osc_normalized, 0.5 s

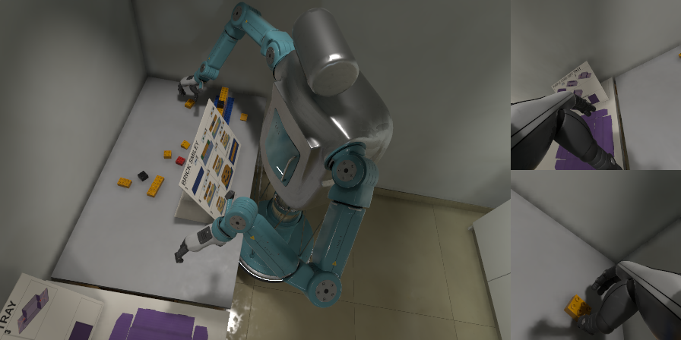R 294 -619 61, 0 0 -100, 70 -72 0, 51, tips 15 14 125, 21 80 125, 4 80 125. L 463 233 314, 0 0 -100, -100 0 0, 96, tips 15 12 123, 21 -106 124, 4 -106 125. Base. Camera 525 556 1232, -28 -48 -83, -93 35 11

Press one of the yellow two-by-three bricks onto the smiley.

[0.002, 0.001, -0.234, 0.013, -0.002, -0.015, 0.31, 0.000, 0.037, 0.000, 0.000, -0.049, 0.000, 0.000, -0.050, 0.000, 0.000, 0.000, 0.000, 0.000, 0.000, 0.000, -1.00, 0.000, 0.000, 0.000, 0.000, 0.000, 0.000, 0.000, 0.000, 0.000, 0.000, 0.000, 0.000]
